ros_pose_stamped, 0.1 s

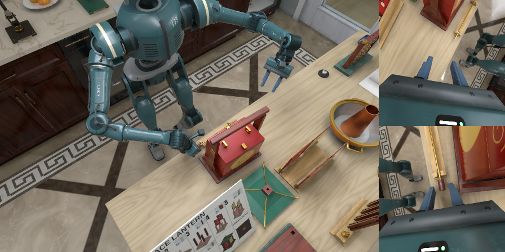R 474 -65 36, -5 47 -88, 100 8 -1, 34. L 467 335 199, 16 -43 -89, -94 -34 0, 45. Base. Camera 887 -358 1064, -44 27 -86, 54 84 -1
right_pose: {position: {x: 0.4743, y: -0.0648, z: 0.0363}, orientation: {x: -0.658, y: -0.712, z: -0.162, w: 0.183}}
right_gripper: {position: 0.0336}
left_pose: {position: {x: 0.4669, y: 0.3354, z: 0.1985}, orientation: {x: 0.796, y: -0.558, z: 0.191, w: 0.134}}
left_gripper: {position: 0.0447}
base: {forward: 0.0000, left: 0.0000, turn_left: 0.000}

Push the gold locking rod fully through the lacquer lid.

right_pose: {position: {x: 0.4741, y: -0.0576, z: 0.0234}, orientation: {x: -0.659, y: -0.712, z: -0.162, w: 0.181}}
left_pose: {position: {x: 0.4666, y: 0.3354, z: 0.1987}, orientation: {x: 0.796, y: -0.558, z: 0.191, w: 0.134}}
base: {forward: -0.0001, left: -0.0001, turn_left: 0.000}
